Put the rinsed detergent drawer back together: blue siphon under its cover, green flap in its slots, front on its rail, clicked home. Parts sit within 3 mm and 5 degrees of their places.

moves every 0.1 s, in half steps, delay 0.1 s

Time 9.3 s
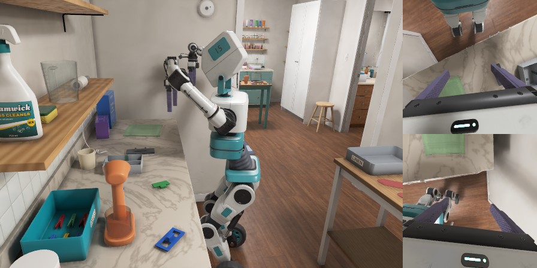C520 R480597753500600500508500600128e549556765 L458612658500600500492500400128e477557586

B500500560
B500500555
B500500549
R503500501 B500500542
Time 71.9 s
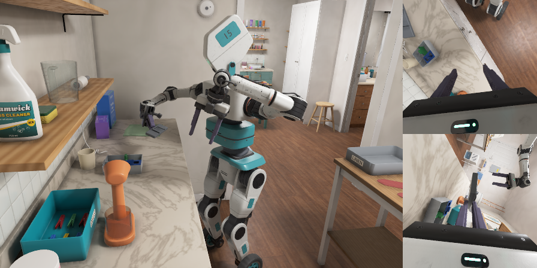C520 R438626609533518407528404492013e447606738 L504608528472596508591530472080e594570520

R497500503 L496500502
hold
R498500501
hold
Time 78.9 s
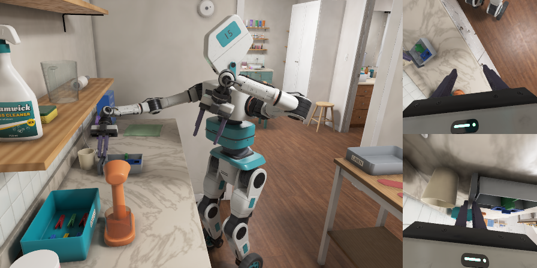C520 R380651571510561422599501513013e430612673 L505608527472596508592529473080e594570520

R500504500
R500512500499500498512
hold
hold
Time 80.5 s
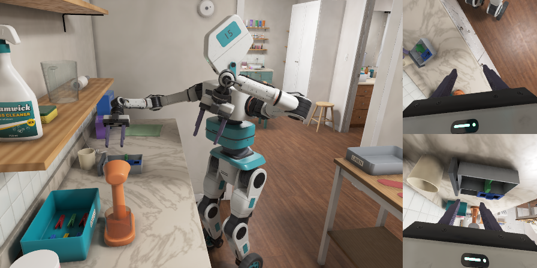C520 R397637578509561421599501512060e429611694 L505608527472596508592529473080e594570520

R515496504
hold
hold
hold
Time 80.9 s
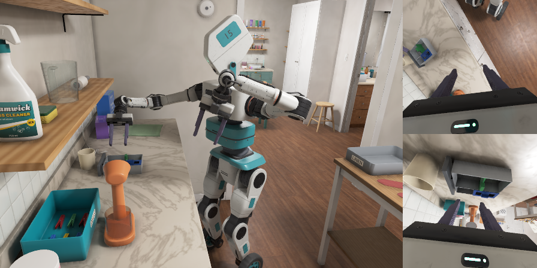C520 R399637578510561421599500513060e429611695 L505608527472596508592529473080e594570520

hold
hold
hold
hold
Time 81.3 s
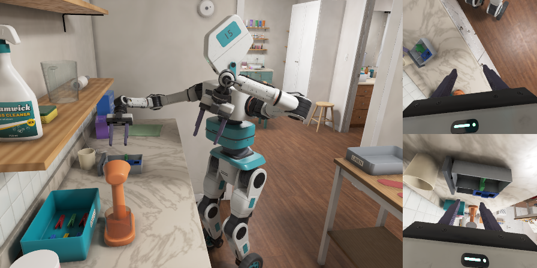C520 R399637578510561421599500513060e429611695 L505608527472596508592529473080e594570520

hold
hold
hold
hold
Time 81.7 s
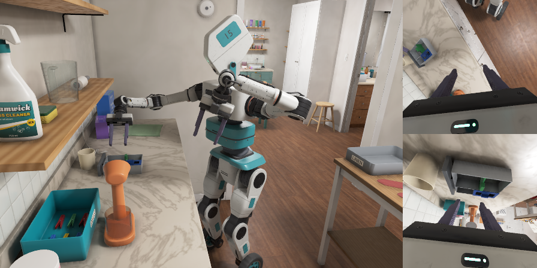C520 R399637578510561421599500513060e429611695 L505608527472596508592529473080e594570520

done
